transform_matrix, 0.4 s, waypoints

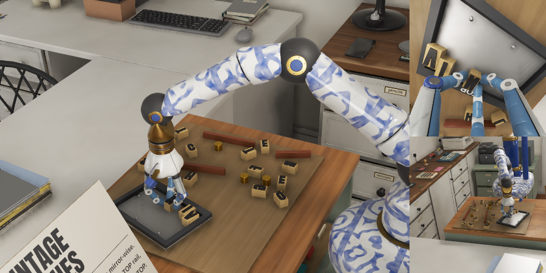R 606 160 37, -1 0 -100, 96 -27 -1, 18, tips 0 -28 146, 11 6 146, -10 6 146. Base. Camera -111 1139 988, 44 -72 -54, -87 -50 -5
matrix: 0.266 0.964 -0.011 0.606 0.964 -0.266 -0.003 0.160 -0.006 -0.010 -1.000 0.037; gripper: 0.018; thumb: 0.000 -0.028 0.146; index: 0.011 0.006 0.146; middle: -0.010 0.006 0.146
base: 0.000 0.000 0.000

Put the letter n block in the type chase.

matrix: 0.265 0.964 -0.017 0.606 0.964 -0.265 -0.004 0.159 -0.009 -0.015 -1.000 0.036; gripper: 0.015; thumb: 0.000 -0.029 0.145; index: 0.010 0.004 0.146; middle: -0.010 0.004 0.146
